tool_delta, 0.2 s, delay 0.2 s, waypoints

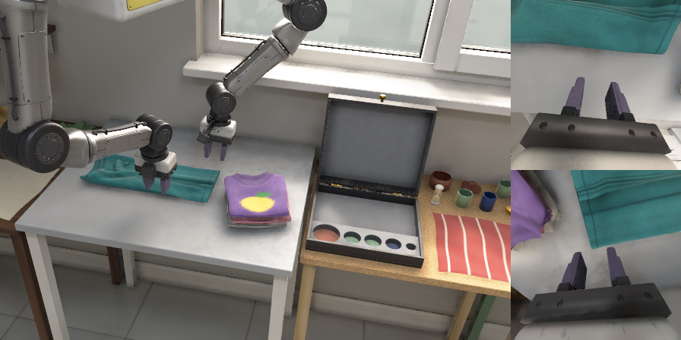R -80 814 1294, -8 100 -4, -98 -7 19, 36. L -224 817 1130, 0 99 11, 95 4 -31, 36. Base. Camera 895, 2 56 83, 100 -4 0

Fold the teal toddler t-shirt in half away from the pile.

R500501511 L542559509502497492500 B500500500
